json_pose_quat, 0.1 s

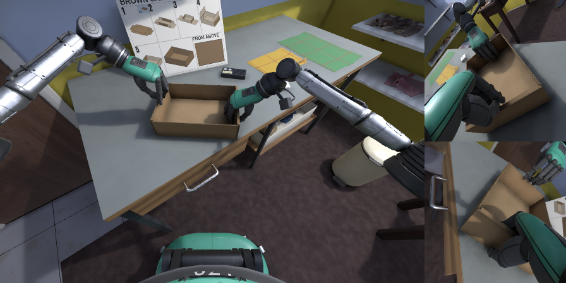R 545 -87 797, 1 7 -100, 5 100 7, 6, tips 16 39 124, 21 59 125, 4 60 125, -12 63 121, -28 59 110. L 578 180 868, 2 -9 -100, 3 100 -9, 0, tips 15 -49 117, 26 -52 126, 4 -46 122, -13 -50 121, -27 -53 109. Base. Head 0 44. Camera 165 -1 1218, 57 0 -82, 0 -100 0
{"right": {"position": [0.545, -0.087, 0.797], "rotation": [0.005, 0.024, 0.999, 0.034], "gripper": 0.006, "thumb": [0.016, 0.039, 0.124], "index": [0.021, 0.059, 0.125], "middle": [0.004, 0.060, 0.125], "ring": [-0.012, 0.063, 0.121], "little": [-0.028, 0.059, 0.110]}, "left": {"position": [0.578, 0.180, 0.868], "rotation": [0.009, 0.016, 0.999, -0.044], "gripper": 0.000, "thumb": [0.015, -0.049, 0.117], "index": [0.026, -0.052, 0.126], "middle": [0.004, -0.046, 0.122], "ring": [-0.013, -0.050, 0.121], "little": [-0.027, -0.053, 0.109]}, "base": [0.000, 0.000, 0.000], "head": [0.001, 0.767]}

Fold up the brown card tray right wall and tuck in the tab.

{"right": {"position": [0.545, -0.087, 0.792], "rotation": [0.002, 0.025, 0.999, 0.033], "gripper": 0.000, "thumb": [0.019, 0.072, 0.106], "index": [0.020, 0.041, 0.118], "middle": [0.004, 0.050, 0.122], "ring": [-0.012, 0.059, 0.120], "little": [-0.028, 0.055, 0.109]}, "left": {"position": [0.578, 0.182, 0.861], "rotation": [0.002, 0.016, 0.999, -0.042], "thumb": [0.010, -0.043, 0.120], "middle": [0.003, -0.050, 0.125]}}
